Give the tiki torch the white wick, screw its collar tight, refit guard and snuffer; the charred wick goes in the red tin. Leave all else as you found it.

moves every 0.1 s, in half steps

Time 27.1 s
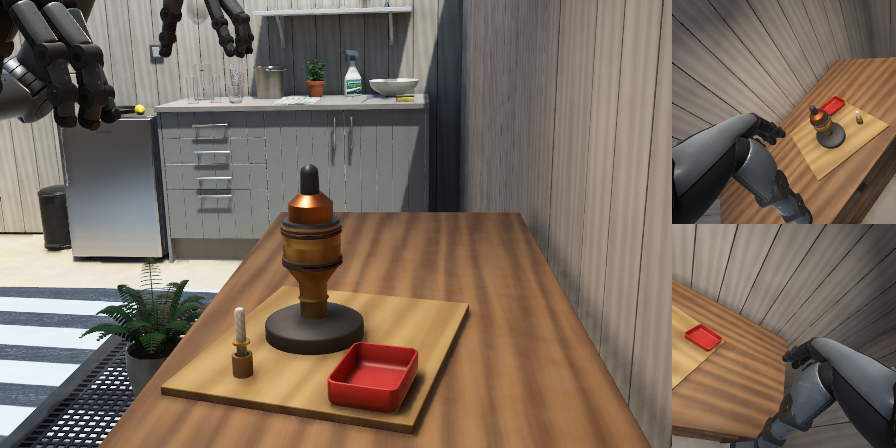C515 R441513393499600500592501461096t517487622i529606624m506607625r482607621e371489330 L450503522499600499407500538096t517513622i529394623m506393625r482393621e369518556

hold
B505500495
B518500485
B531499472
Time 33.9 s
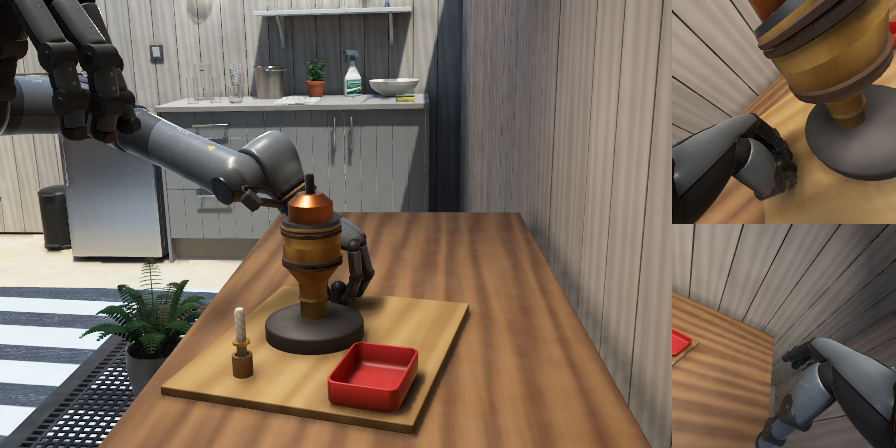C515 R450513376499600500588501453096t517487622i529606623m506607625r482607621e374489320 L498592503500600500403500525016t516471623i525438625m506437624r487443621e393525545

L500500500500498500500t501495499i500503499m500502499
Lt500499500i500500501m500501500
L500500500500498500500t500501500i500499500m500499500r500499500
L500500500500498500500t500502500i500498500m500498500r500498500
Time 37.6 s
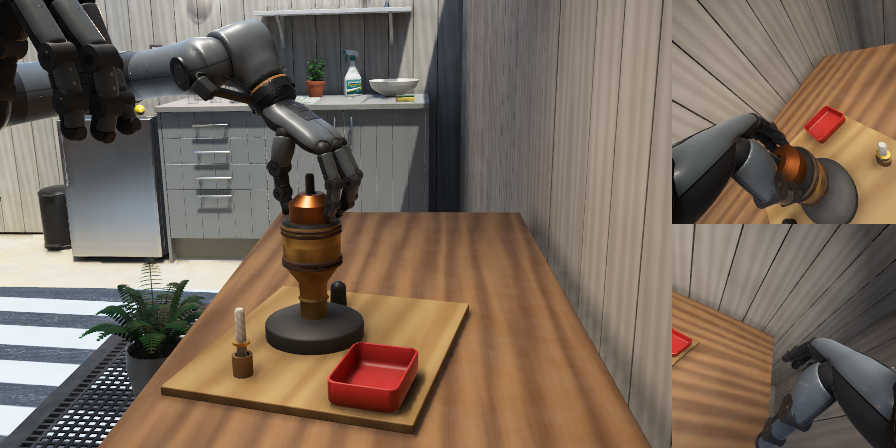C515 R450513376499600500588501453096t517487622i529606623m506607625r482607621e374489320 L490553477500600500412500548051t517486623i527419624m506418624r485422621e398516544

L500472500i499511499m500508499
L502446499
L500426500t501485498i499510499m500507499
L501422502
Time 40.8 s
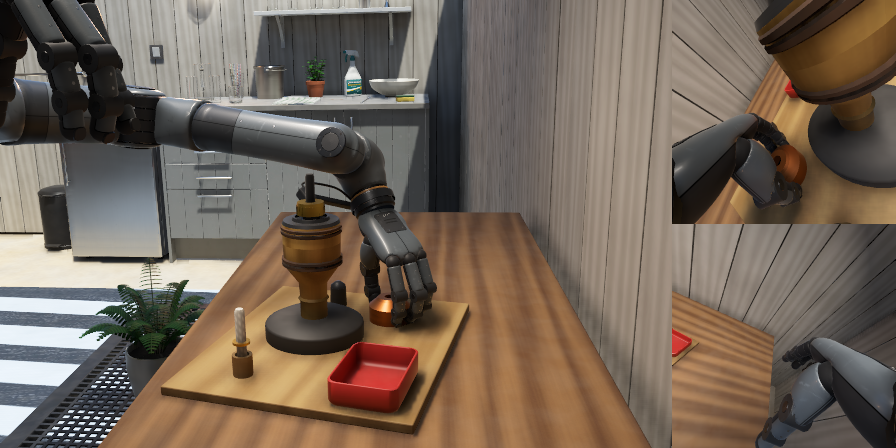C515 R450513376499600500588501453096t517487622i529606623m506607625r482607621e374489320 L516593489500600499448501586050t517486623i527420624m506419624r485426621e421529532

L499504502500498500500t500501500i500499500m500499500r500499500
L499506502500496500500t500501500i500498500m500498500r500498500
Lt500501500i500498500m500498500r500497500
L498498501t500502500i500497500m500497500r500497500
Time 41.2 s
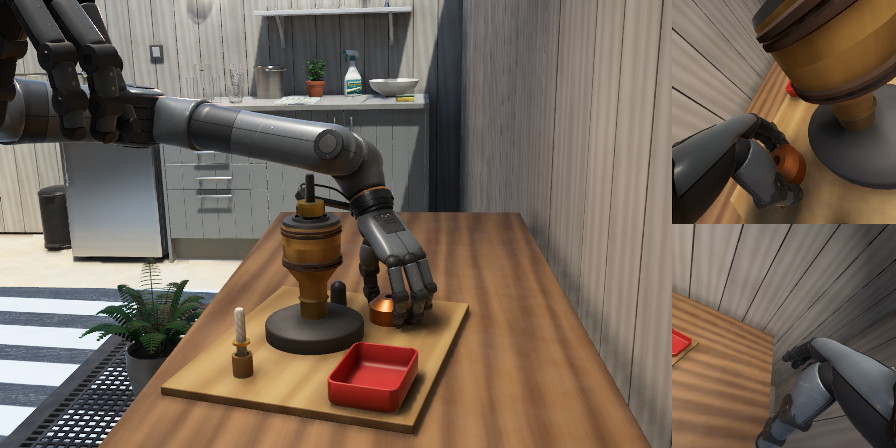C515 R450513376499600500588501453096t517487622i529606623m506607625r482607621e374489320 L516593489500600500447501585055t516488624i527418625m506417625r485424621e420528532

L498478501500502500500t500507500i501495500m500494500r499490500
L500454500500506500500t501507500m500495500r499489500
L499438496500514500500t500504500m500498500
L497432488500528500500e514482492
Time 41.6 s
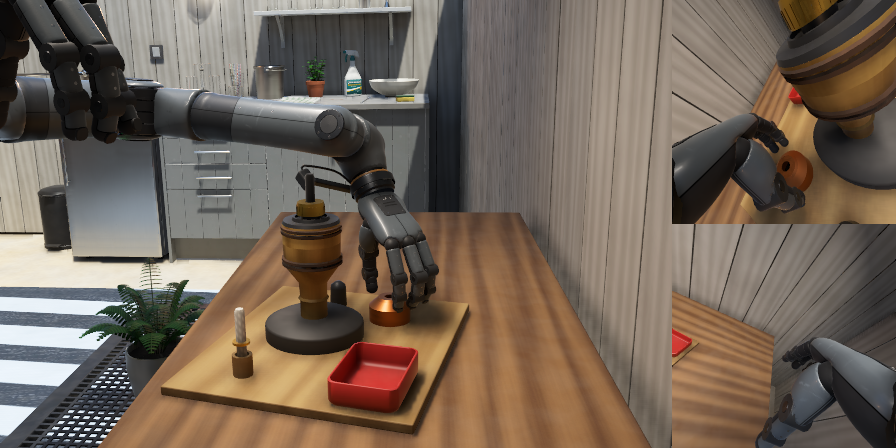C515 R450513377499600500588501453096t517487622i529606623m506607625r482607621e374489320 L516585489500600500452501587066t517495624i527413625m506412625r484413621e421525532

L494426471500550500500m500501500e536500473
L491418453500570500500t500499500e552514457
L486418442500580500500e565510443
L477422440502582499500
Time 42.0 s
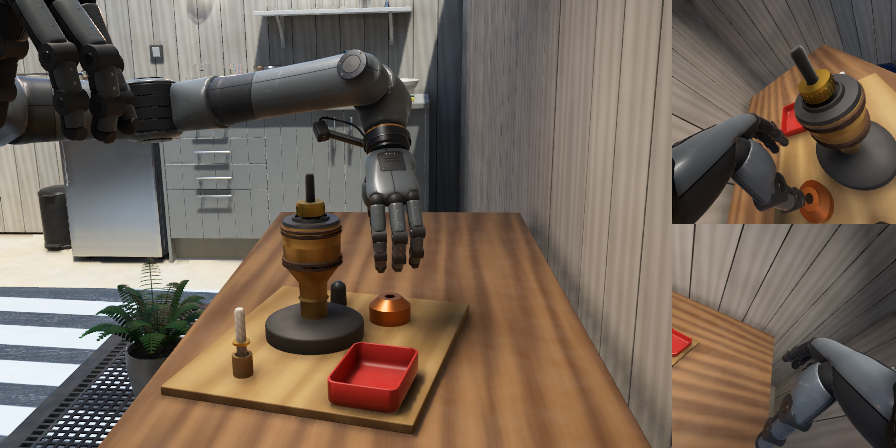C515 R450513377499600500588501453096t517487622i529606623m506607625r482607621e374489320 L514570482501600499490501599065t517494624i527413625m506412625r484412621e430526524

L466416453502582499500
L455416471501580502500
L447424490501576502500e522462475
L447434502502570499500e511442493
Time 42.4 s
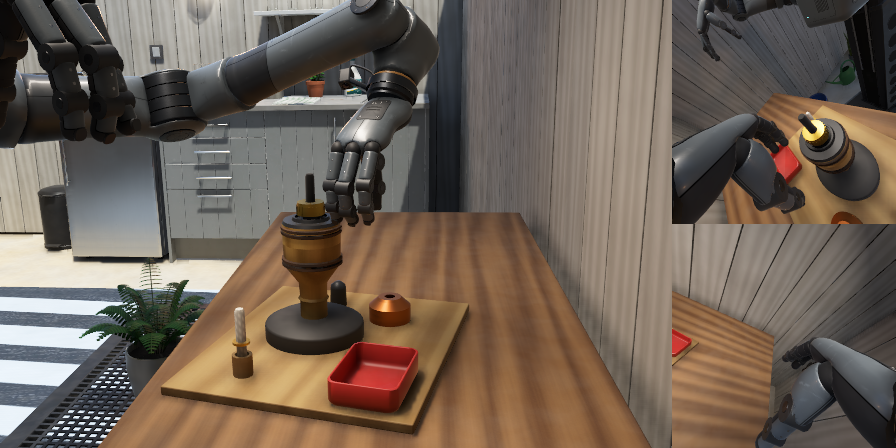C515 R450513376499600500588501453096t517487622i529606623m506607625r482607621e374489320 L504550473501600499555500583065t517494624i527413625m506412625r484412621e439522515

L453442509502560499500e498428501
L463458508501544502500e491428505
L471472508501532502500e490434503
L475478509501528502500e489434499
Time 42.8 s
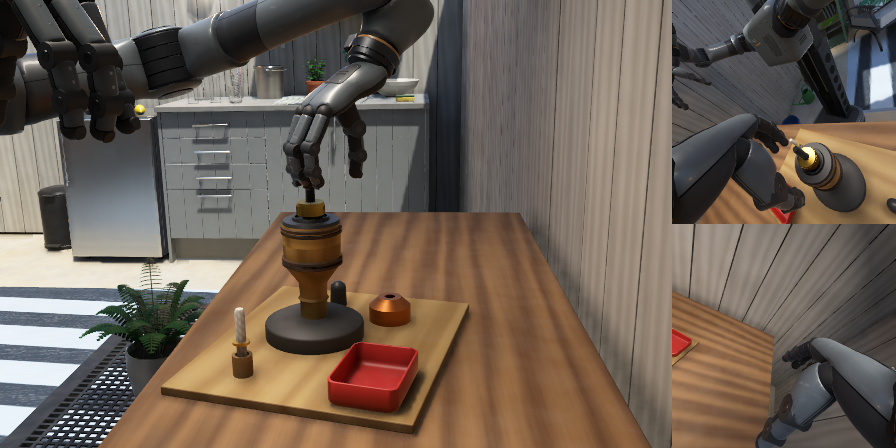C515 R450513376499600500588501453096t517487622i529606623m506607625r482607621e374489320 L496540474501600500581499558065t517494624i527413625m506412625r484412621e438506516

L476478511501526502500e487436497
L476476511501526502500e486440495
L480484510501520502500e488452495
L488492508500510500500e489470499
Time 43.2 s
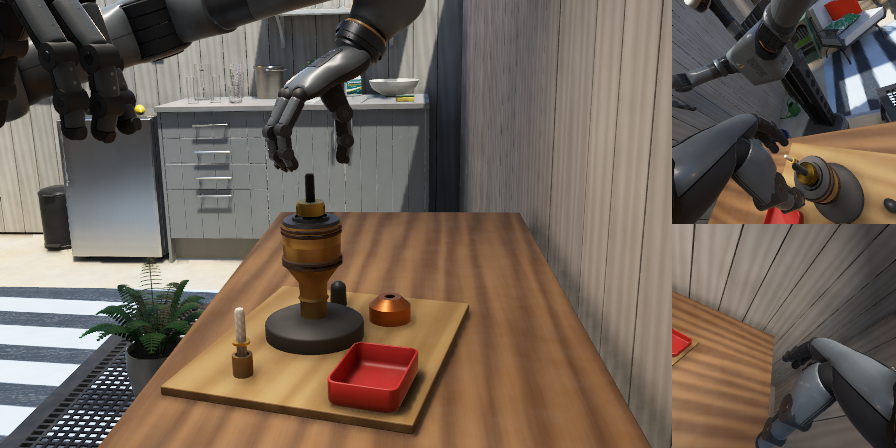C515 R450513376499600500588501453096t517487622i529606623m506607625r482607621e374489320 L491535477500600499591500542065t517494624i527413625m506412625r484412621e435494515

L495496504500504500500
hold
hold
hold
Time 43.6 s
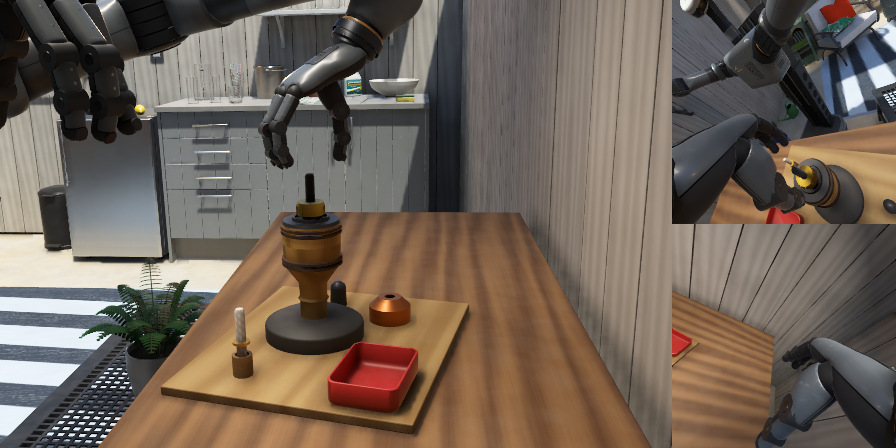C515 R450513376499600500588501453096t517487622i529606623m506607625r482607621e374489320 L490535477500600499591500541065t517494624i527413625m506412625r484412621e434492515

L500500500
hold
L500508500t500496500i500505500m500504500r500504500
L498526501502502499500t500495500m500505500r500505500
L496544501t500495500i499505500m500505500
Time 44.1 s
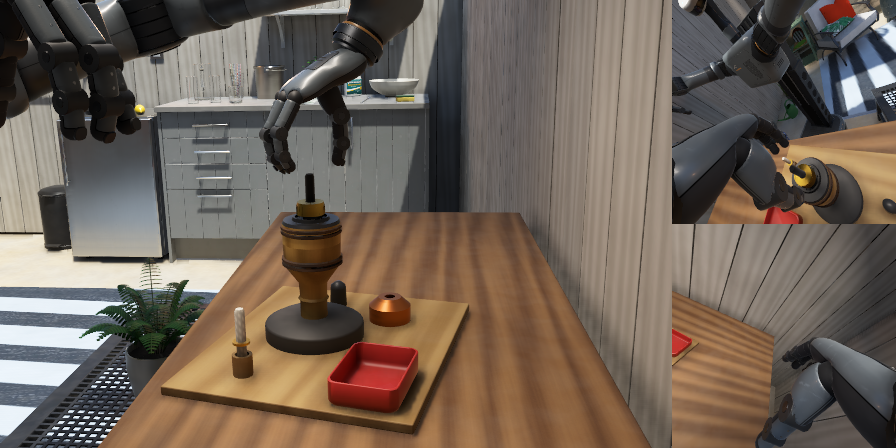C515 R450513376499600500588501453096t517487622i529606623m506607625r482607621e374489320 L490538477500600500592500540059t517491624i527416625m506416625r484415621e434493516

L498556499t500496500i499505500m500505500r500505500
L500560500t500496500i500505500m500505500r500505500
L500550500t500496500i500505500m500505500r500505500
L500534500t500496500i500505500m500505500r500505500
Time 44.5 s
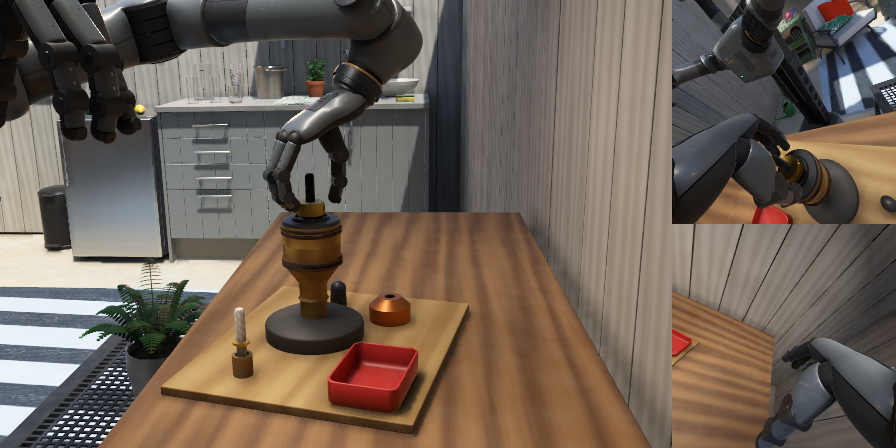C515 R450513376499600500588501453096t517487622i529606623m506607625r482607621e374489320 L490550477500600500592500540048t517486624i526422625m506422625r485421621e435496516

Lt500496500i500505500m500505500r500505500
L498502501t500496500i500505500m500505500r500505500
Lt500496500i500505500m500505500r500505500
Lt500496500i500505500m500505500r500506500
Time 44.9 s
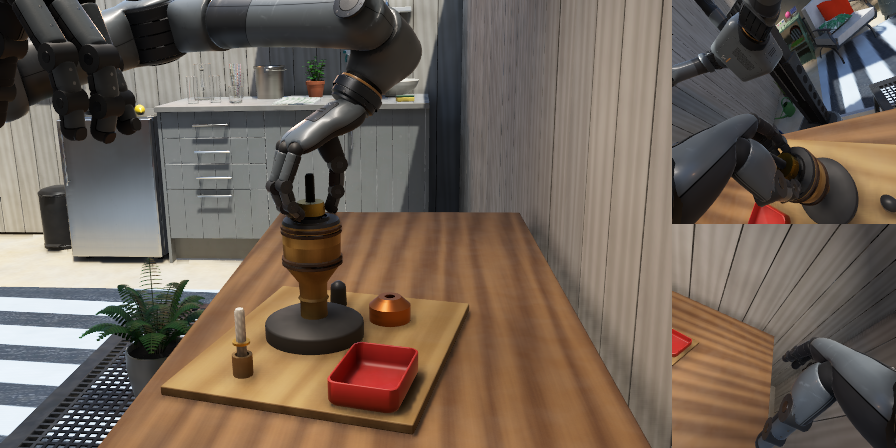C515 R450513376499600500588501453096t517487622i529606623m506607625r482607621e374489320 L490552477500600500592500540037t517482624i526429625m506428625r485427621e435496517

Lt500496500i500505500m500505500r500506500
Lt500496500i500505500m500501500r501506500
Lt500495500i500502500r501506500
Lt500497499m500502499
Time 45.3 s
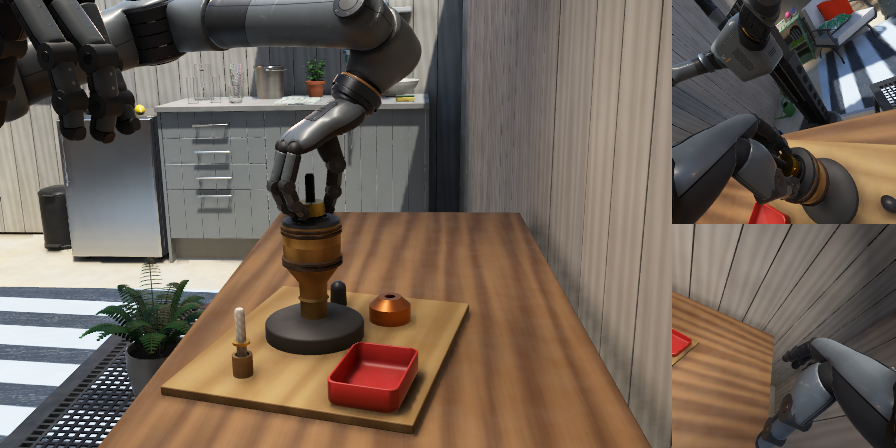C515 R450513376499600500588501453096t517487622i529606623m506607625r482607621e374489320 L490552477500600500592500540031t517479624i525432625m506430625r486434621e435496517

Lt500493499i500504499m500504499
hold
Lt501493499i500505499m500506499r500501500
hold
L500500500500482500500t501488497i499508498m500507498
L502500499502440499500t502479495i499512497m500509497
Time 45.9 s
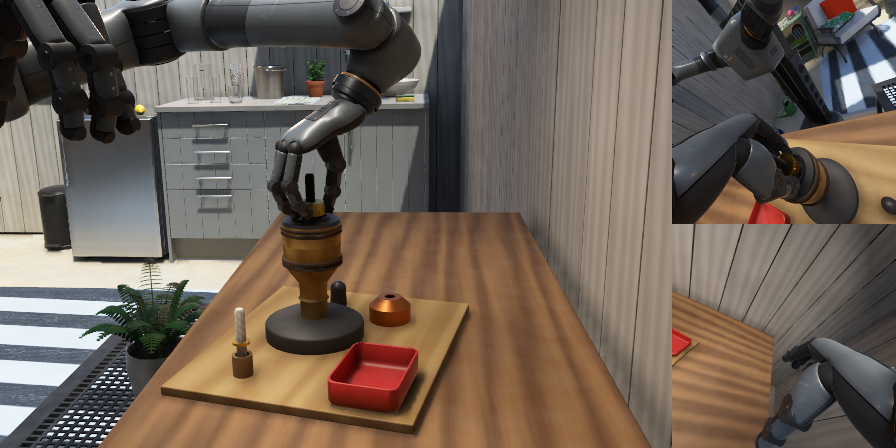C515 R450513376499600500588501453096t517487622i529606623m506607625r482607621e374489320 L490551477500600500589500545030t517478624i525433625m506430625r486438621e434496517

L502500499500406500500t503469489i499517494m500512495
L502500499499394498500t504466487i498520493m500515494
L502498499499392498500t505464486i498521492m500516494
L501498498499390498500t507465486
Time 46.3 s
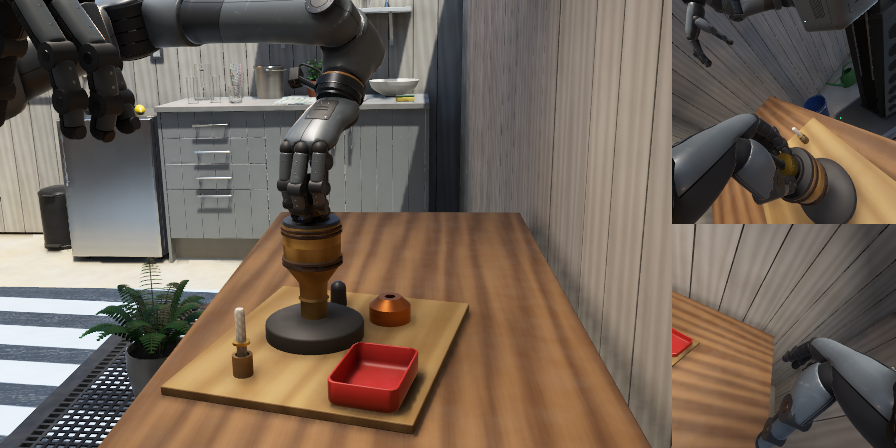C515 R450513377499600500588501453096t517487622i529606623m506607625r482607621e374489320 L490552477500600501534500594028t514475623i525433625m506428625r486438621e421494528

L503498497501390498500m500518494
L504498499501390498500t508465486e413494539
L504500501499394498500
L504500501499406498500
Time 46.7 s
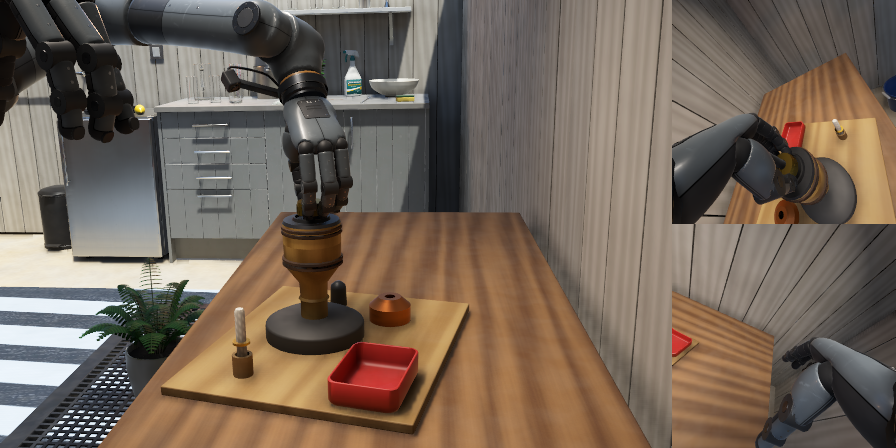C515 R450513376499600500588501453096t517487622i529606623m506607625r482607621e374489320 L490552477500600500454499589026t516475623i525433624m506432625r486438621e402492536

L502500499501414498500i498522492m500512496
L502500499500418500500
L502500499498420501500
L502500499500420500500
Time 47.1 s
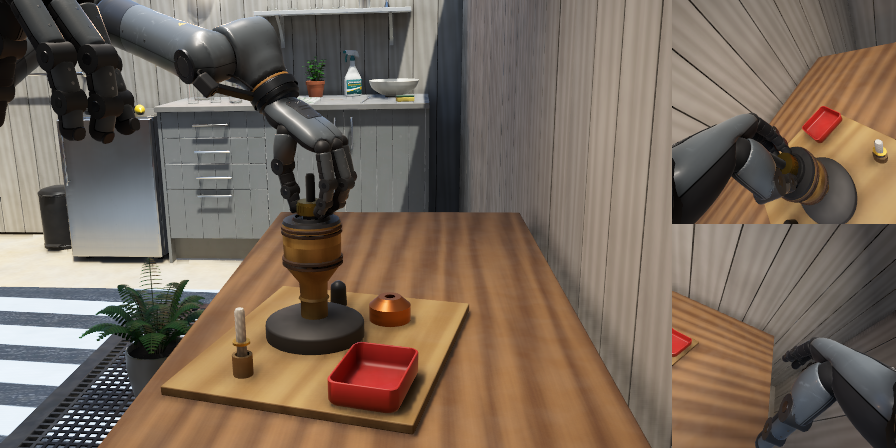C515 R450513376499600500588501453096t517487622i529606623m506607625r482607621e374489320 L490551477499600500410499545026t516475623i525433625m506432625r486438621e395488536

L502500499500414500500
L502500499500408500500
L501500502499400498500
L501500502500394500500
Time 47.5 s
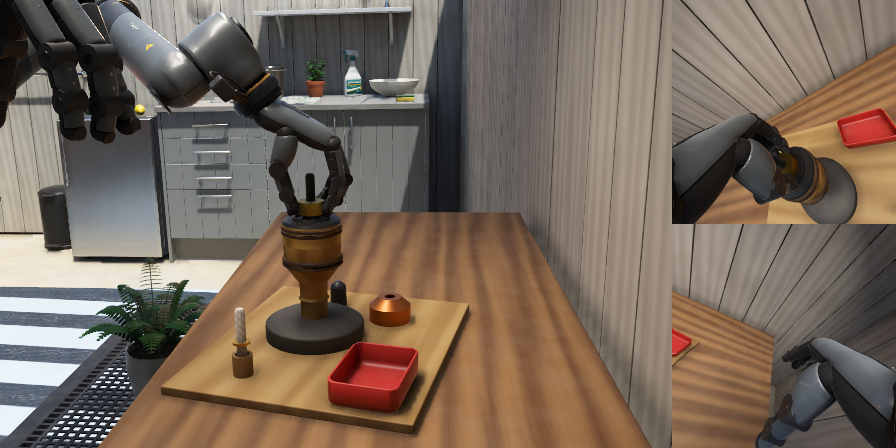C515 R450513376499600500588501453096t517487622i529606623m506607625r482607621e374489320 L491551477500600500401500487026t516475623i525433625m506432625r486438621e401488535

L501500504500392500500
L501500504500392500500
L501500504501390502500
L501500504501392502500e587532447
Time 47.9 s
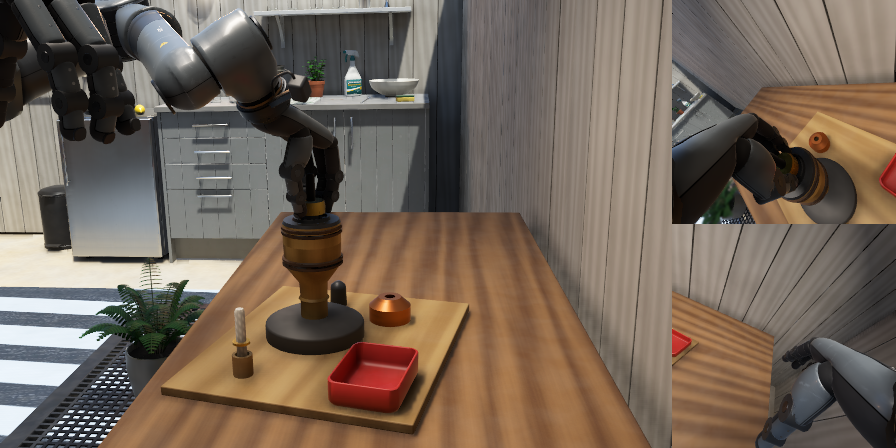C515 R450513376499600500588501453096t517487622i529606623m506607625r482607621e374489320 L491551477501600499451500413026t516475623i525433625m506432625r486438621e422496528

L499500504502410501500
L499502502502432501500e537490463
L499502502500446500500e522468467
L497500503500450500500t507465486e516464469
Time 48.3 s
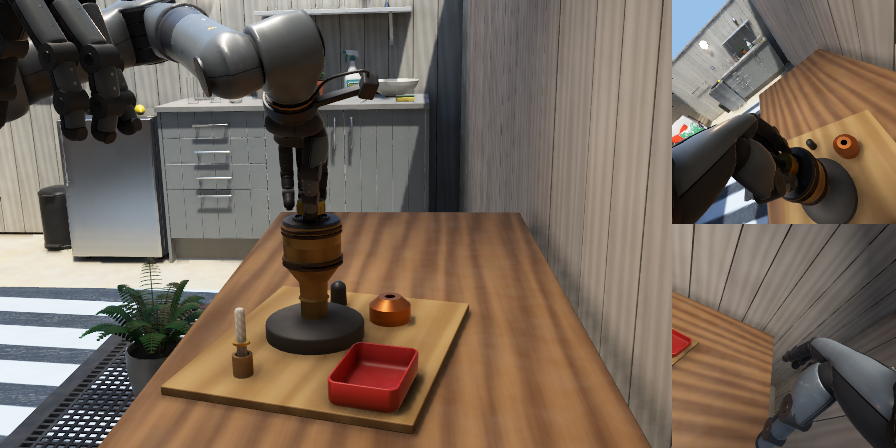C515 R450513376499600500588501453096t517487622i529606623m506607625r482607621e374489320 L491551477500600501501501400026t516475623i525433625m506432625r486438621e432495519

L497500503501460502500e512474476
L499502502501480502500
L499500502498494501500
hold
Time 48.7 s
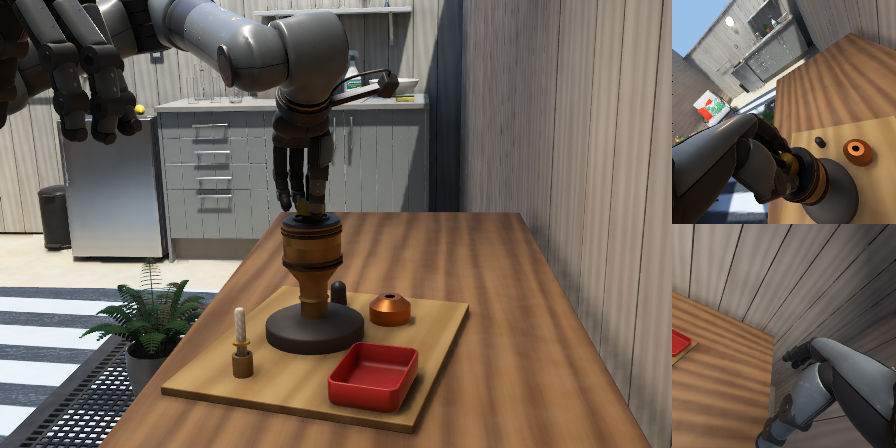C515 R450513376499600500588501453096t517487622i529606623m506607625r482607621e374489320 L491551477500600501524501403026t518475623i525433625m506432625r486438621e434492515

hold
L497500503500502500500t503479494i499513496m500507498
Lt500498500i500501500m500501500
L497500503500504500500t500501500i500499500m500499500r500499500
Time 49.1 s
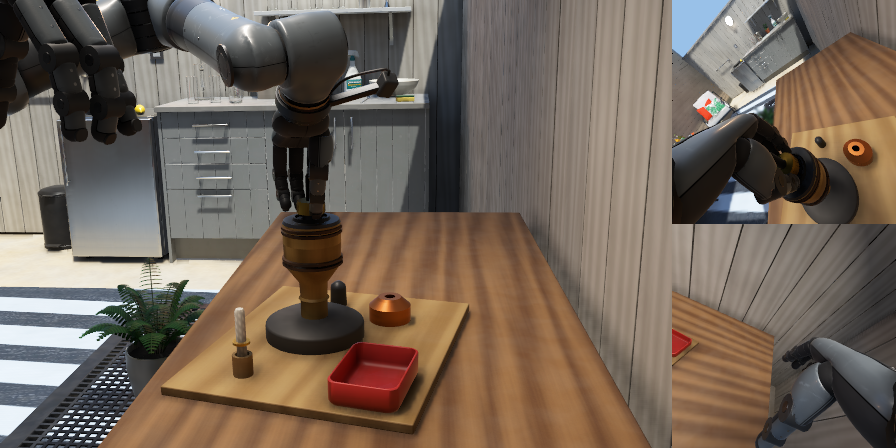C515 R450513376499600500588501453096t517487622i529606623m506607625r482607621e374489320 L491551477500600501524501403028t518477624i525432625m506432625r486438621e434492515

Lt500501500i500498500m500498500r500498500
Lt500500499i500498500m500497500r500497500
L498500501500510500500t499501499i500497500m500497500r500497500
L500500500500546500500t499504500i500495500m500495500r499490500
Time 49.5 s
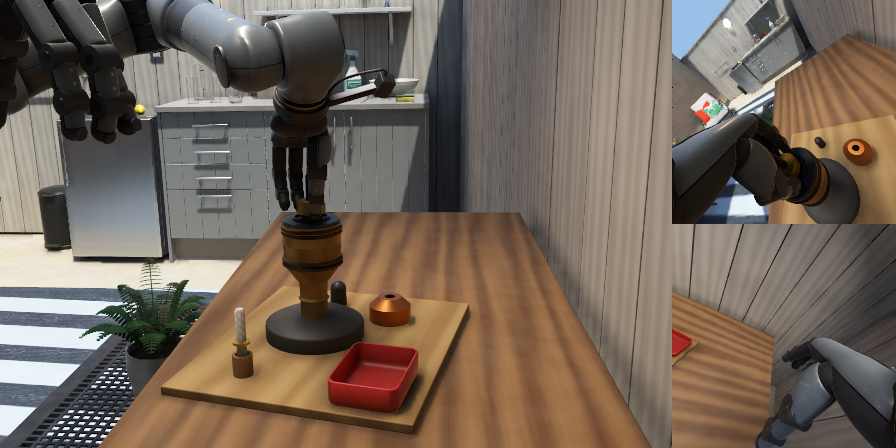C515 R450513376499600500588501453096t517487622i529606623m506607625r482607621e374489320 L490551477500600501522501402033t518479623i526430625m506430625r486436621e433492516

L500500500498584501500r499490500
L498498501498602499500t499501501
L498498501499606498500
L499498498500608500500
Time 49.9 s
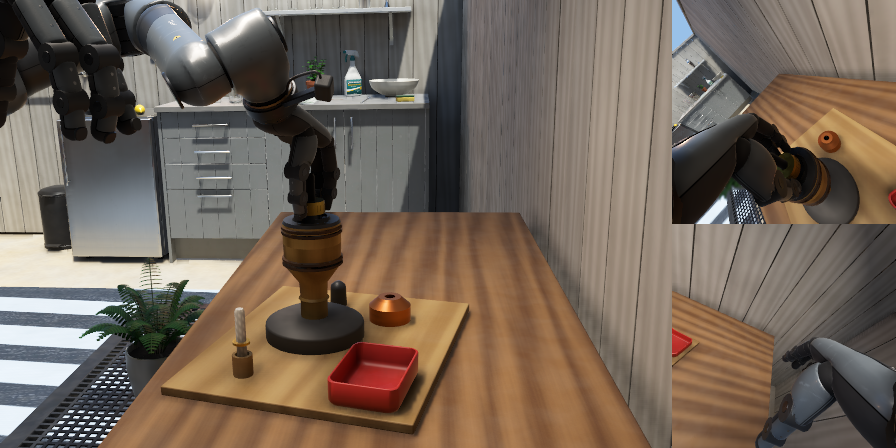C515 R450513377499600500588501453096t517487622i529606623m506607625r482607621e374489320 L491551478500600500452500412040t517482624i526426625m506425625r485425621e422493527

L499498496500610500500t500499500
L499498498499610498500e404514549
L499498498499608498500
L499498498498604499500
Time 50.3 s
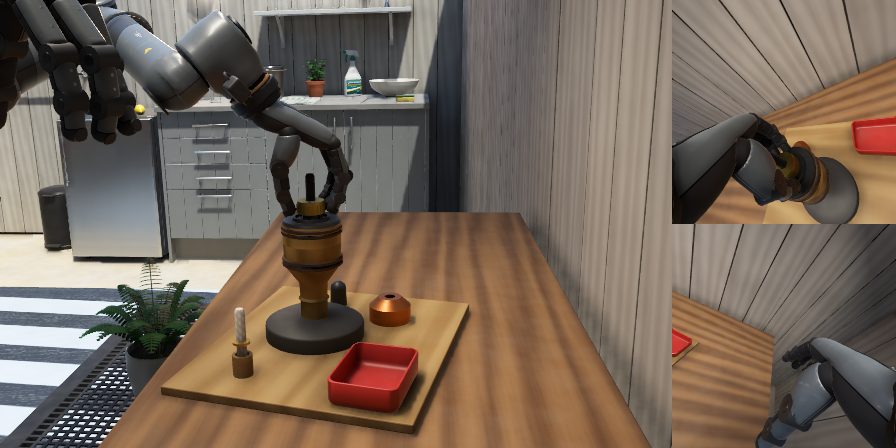C515 R450513376499600500588501453096t517487622i529606623m506607625r482607621e374489320 L491551477500600501403500476039t517481624i526426625m506425625r485425621e403495537

L500498500498600501500
L502498499498594501500
L502498501498590499500e487514506
L502498501499586498500
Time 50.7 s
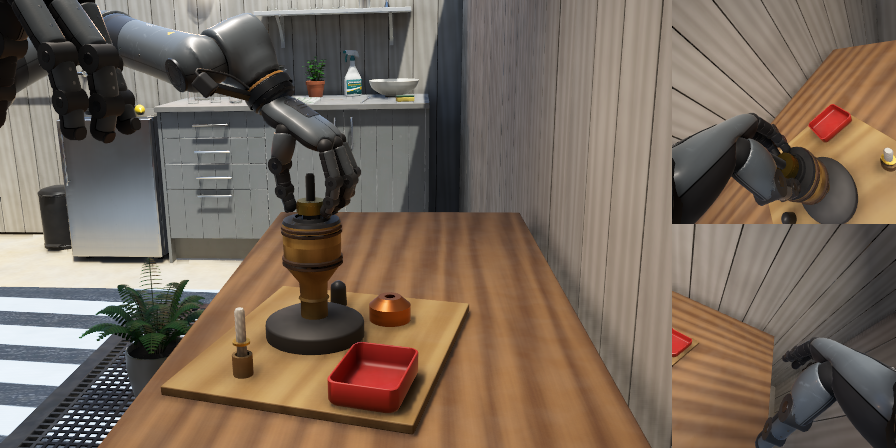C515 R450513376499600500588501453096t517487622i529606623m506607625r482607621e374489320 L490551477500600501412499547039t517481624i526426625m506425625r485425621e395497539

L502498501500586500500
L501500502501586502500
L500500500500594500500
L499500498500604500500
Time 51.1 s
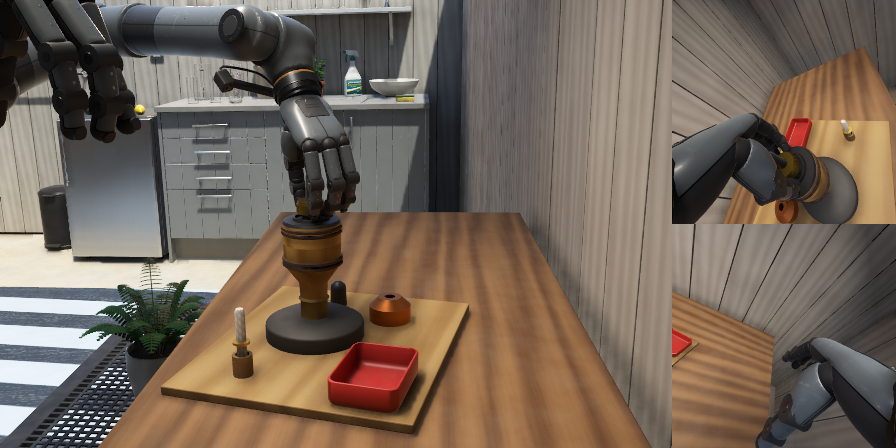C515 R450513376499600500588501453096t517487622i529606623m506607625r482607621e374489320 L490551477500600501461499592039t517481624i526426625m506425625r485425621e403497537

L499498498501608502500
L500500500501608502500
L500502500501610502500
L498502501501610502500e582476430
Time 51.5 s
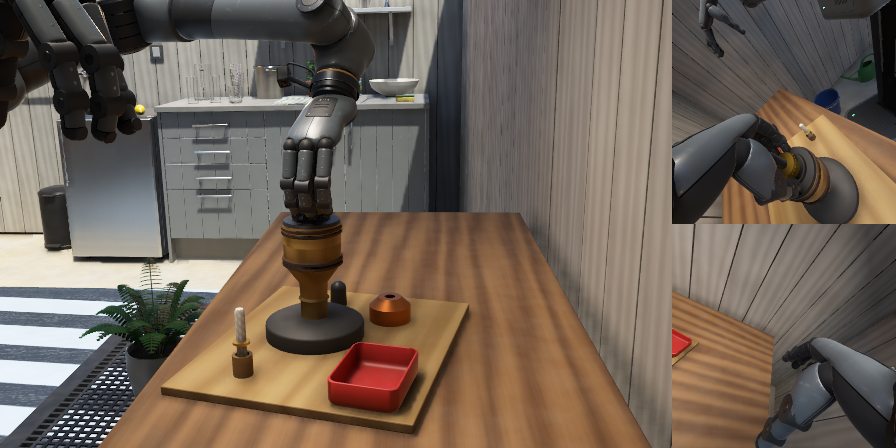C515 R450513376499600500588501453096t517487622i529606623m506607625r482607621e374489320 L490551477501600500541500591039t517481624i526426625m506425625r485425621e422492526

L498502501502610501500
L498500501502606501500
L498502501502570501500
L501500502502528501500
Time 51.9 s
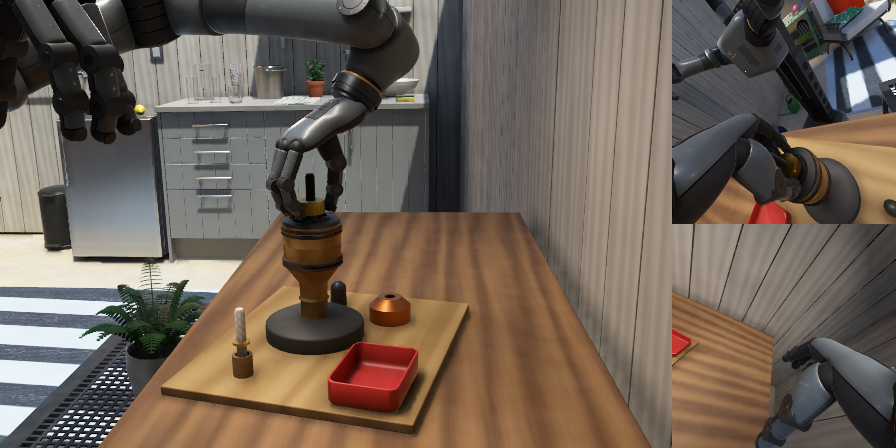C515 R450513376499600500588501453096t517487622i529606623m506607625r482607621e374489320 L490551477501600499591500543039t517481624i526426625m506425625r485425621e434490514

hold
hold
hold
hold
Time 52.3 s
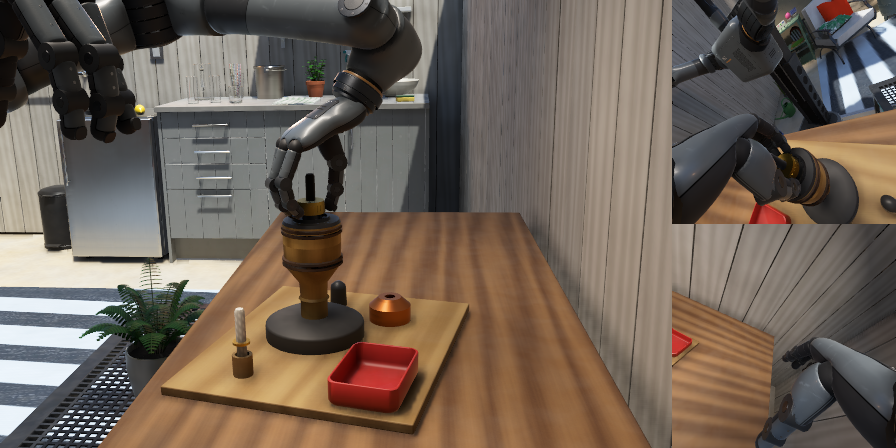C515 R450513377499600500588501453096t517487622i529606623m506607625r482607621e374489320 L490551477500600500592500540039t517481624i526426625m506425625r485425621e435490514

L500502500t500495500i500505500m500505500r500505500
L499500502500498500500t500489500i499510500m500511500r501511500
L499500504500496500500t500488500i499512500m500512500r501512500
L499500502500490500500t501495498i500501499m500499499r500503500
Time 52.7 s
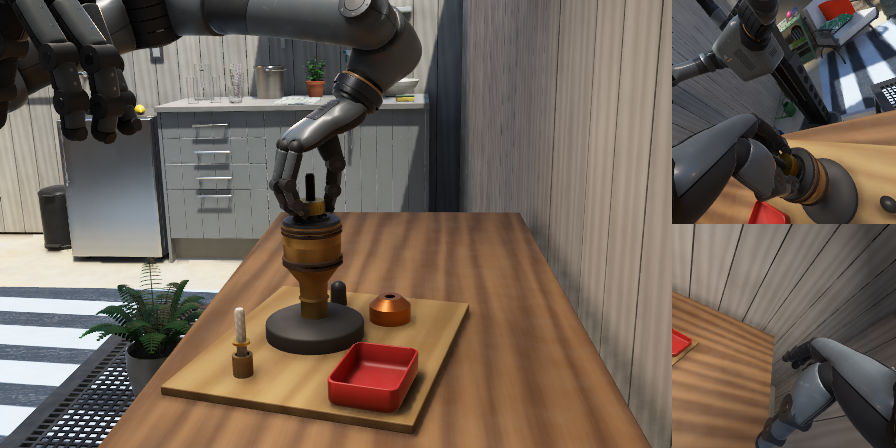C515 R450513376499600500588501453096t517487622i529606623m506607625r482607621e374489320 L490551477500600500591500541029t516477625i525432626m506432626r486435621e434490514

L500500500502454499500t502486496i500504498m500501498
L500500500502416499500t503477493i499509497m500503497e456500545
L498496501499398498500i499511497m500505498
L498496499498394499500t503477493i499514496m500509497r500502500
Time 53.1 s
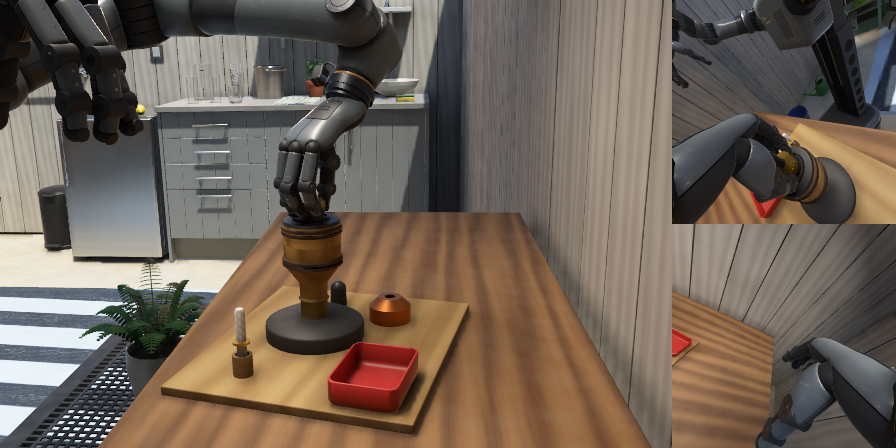C515 R450513376499600500588501453096t517487622i529606623m506607625r482607621e374489320 L490551478500600501557499582028t516474623i526430625m506430625r486433621e426490523

L499496498499392498500r500503500
L501496498499392498500
L501494498499394498500
L502496499499398498500e421526538
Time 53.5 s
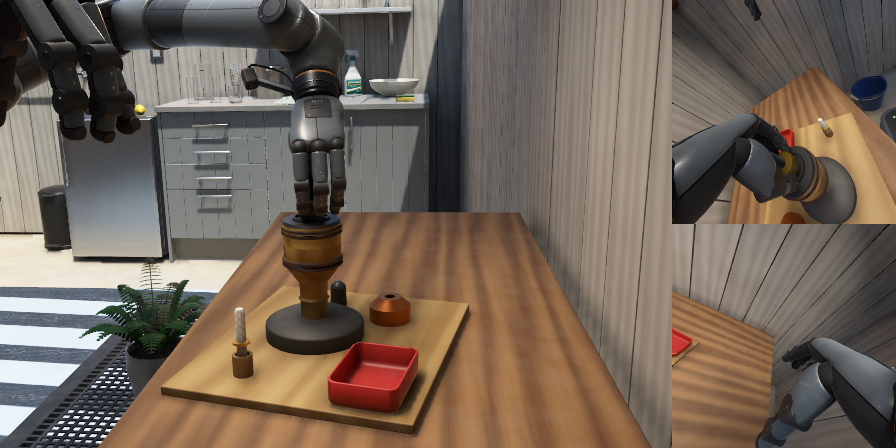C515 R450513376499600500588501453096t517487622i529606623m506607625r482607621e374489320 L490551477500600501489499599027t517474623i526431625m506430624r486436621e408495535

L502496499499402498500
L502496499499406498500
L504496499499410498500e465498508
L503494497499412498500
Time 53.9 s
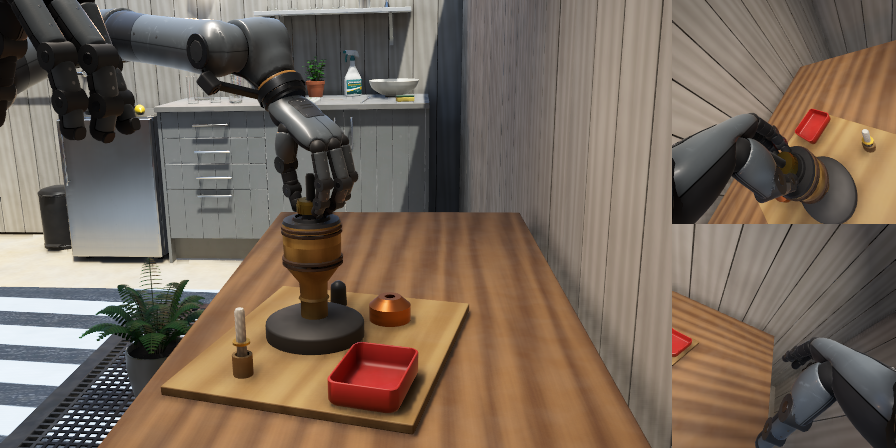C515 R450513376499600500588501453096t517487622i529606623m506607625r482607621e374489320 L490551477499600501420499560027t517475623i526431624m506431624r486436621e396497539

L502496499499414498500
L502496499499408498500
L502496499499402498500
L502496499499398498500
